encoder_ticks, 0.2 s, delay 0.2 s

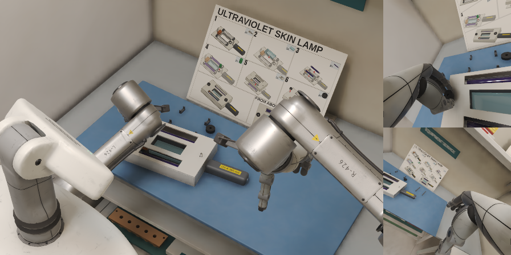R joints 73 64 -39 130 -109 102 -107, 489 -171 367, 0 0 -100, 100 0 0, 104, tips 9 -10 133, 25 112 135, 7 113 135, -11 113 131. L joints 25 14 -8 96 -12 -96 53, 663 345 75, 0 -1 -100, -72 -69 0, 20, tips 16 -33 134, 26 -69 135, 7 -71 136, -11 -43 71. Torso joints 816. Base. Camera -280 -513 1315, 58 42 -70, 60 -80 2
2878,2780,1601,3523,810,3205,834,104,9,-10,133,25,112,135,7,113,135,-11,113,131,2331,2211,1954,3136,1912,960,2651,20,16,-33,134,26,-69,135,7,-71,136,-11,-43,71,816,0,0,2048

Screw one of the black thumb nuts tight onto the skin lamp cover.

2877,2780,1601,3522,810,3204,833,104,9,-10,133,25,112,135,7,113,135,-11,113,131,2286,2364,1962,3212,2331,1132,2198,4,17,-48,129,25,-60,133,6,-60,131,-11,-43,65,816,0,0,2047
